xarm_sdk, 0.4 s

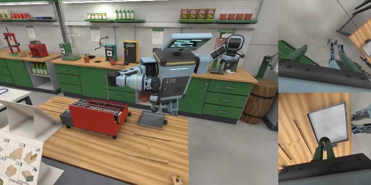R 318 -280 1015, 0 0 -100, -85 53 0, 12. L 298 314 1259, 0 0 -100, 0 -100 0, 110. Base. Camera 1163 -613 1615, -86 22 -46, 24 97 0
right.set_servo_cartesian([318.3, -280.2, 1015.1, -179.7, -0.1, -122.3])
right.set_gripper_position(92)
left.set_servo_cartesian([297.5, 314.0, 1258.7, 179.9, -0.1, 0.1])
left.set_gripper_position(850)
base.move(0.0, 0.0, 0.0)

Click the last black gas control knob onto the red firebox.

right.set_servo_cartesian([278.5, -384.8, 1041.9, -179.7, -0.3, -138.1])
right.set_gripper_position(0)
left.set_servo_cartesian([297.6, 314.0, 1258.0, 180.0, -0.1, 0.0])
base.move(-0.2, -0.1, 0.0)
